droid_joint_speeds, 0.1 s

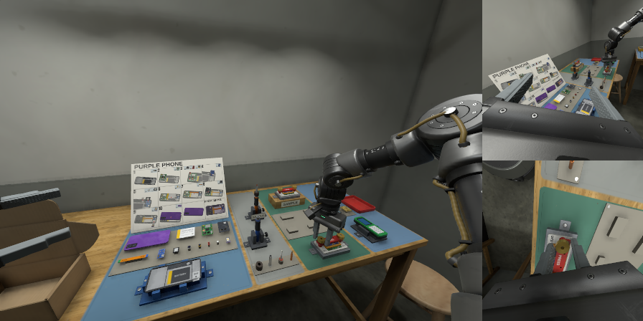R joints -34 137 8 108 -45 25 -150, 460 -488 56, 0 0 -100, 96 29 0, 32. L joints 57 53 -16 120 -53 10 -108, 534 204 310, 46 -88 -7, -84 -41 -36, 110. Torso joints 590. Base. Camera 136 -36 510, 88 -36 -31, -38 -92 0

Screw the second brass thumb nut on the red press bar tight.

[-0.01, -0.01, 0.02, -0.01, -0.02, 0.00, 0.16, 0.71, 0.01, -0.01, -0.01, 0.01, -0.01, -0.01, 0.01, 0.00, 0.000, 0.000, 0.000, 0.00]
